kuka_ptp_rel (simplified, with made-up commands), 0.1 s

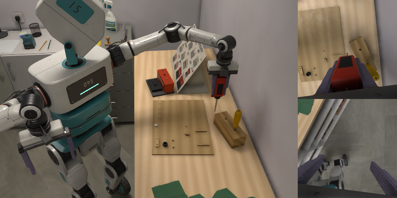R joints 125 70 -91 119 -63 111 -104, 330 -310 301, 0 0 -100, -36 -93 0, 128. L joints 119 56 -113 65 -76 98 141, 516 467 245, 0 -1 -100, 73 68 -1, 42. Torso joints 395. Base. Camera 1007 -523 1094, -53 55 -64, 73 68 -3

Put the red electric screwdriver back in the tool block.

R: PTP_REL {A1 -0.04, A2 0.00, A3 -0.03, A4 -0.05, A5 -0.05, A6 -0.01, A7 -0.07}
L: PTP_REL {A1 -1.61, A2 -2.05, A3 -0.12, A4 -4.74, A5 0.20, A6 -0.54, A7 0.97}
L: GRIP(32.2)
